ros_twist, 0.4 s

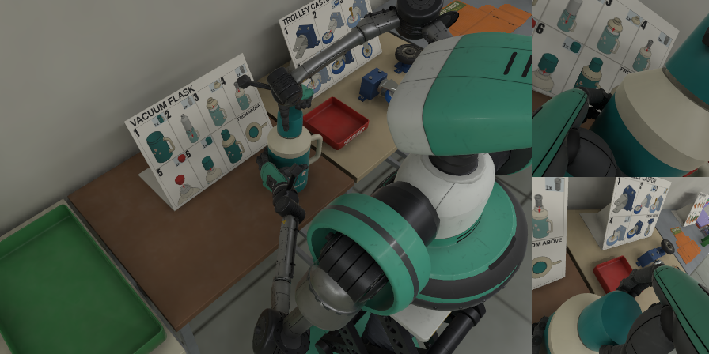R 463 -95 271, -1 -2 -100, 47 -88 1, 61, tips 14 9 124, 23 86 125, 6 86 125, -10 43 56, -22 42 51. L 454 -75 120, 28 -89 -36, -95 -30 -2, 96, tips 14 12 123, 20 -111 121, 4 -109 124, -13 -106 122, -28 -104 103. Base. Camera -136 557 1130, 45 -42 -78, -70 -72 -2

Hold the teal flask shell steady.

right_twist: {linear: {x: 0.004, y: 0.002, z: 0.001}, angular: {x: -0.01, y: -0.01, z: -2.07}}
right_gripper: {position: 0.046}
right_thumb: {thumb_x: 0.000, thumb_y: 0.000, thumb_z: 0.000}
right_index: {index_x: 0.000, index_y: 0.000, index_z: 0.000}
right_middle: {middle_x: 0.000, middle_y: 0.000, middle_z: 0.000}
right_ring: {ring_x: 0.000, ring_y: 0.000, ring_z: 0.000}
right_little: {little_x: 0.000, little_y: 0.000, little_z: 0.000}
left_twist: {linear: {x: 0.000, y: 0.000, z: 0.000}, angular: {x: 0.00, y: 0.00, z: 0.00}}
left_gripper: {position: 0.092}
left_thumb: {thumb_x: 0.000, thumb_y: 0.000, thumb_z: 0.000}
left_index: {index_x: 0.000, index_y: 0.000, index_z: 0.000}
left_middle: {middle_x: 0.000, middle_y: 0.000, middle_z: 0.000}
left_ring: {ring_x: 0.000, ring_y: 0.000, ring_z: 0.000}
left_little: {little_x: 0.000, little_y: 0.000, little_z: 0.000}
cmd_vel: {linear: {x: 0.000, y: 0.000}, angular: {z: 0.000}}
